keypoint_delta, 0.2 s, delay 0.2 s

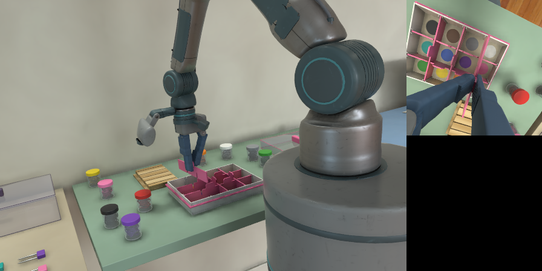R -75 385 1013, 1 100 -4, -86 -1 -52, 2. Base. Camera 482, -3 28 96, 100 10 0

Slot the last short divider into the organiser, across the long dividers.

R510507489498499494504500501
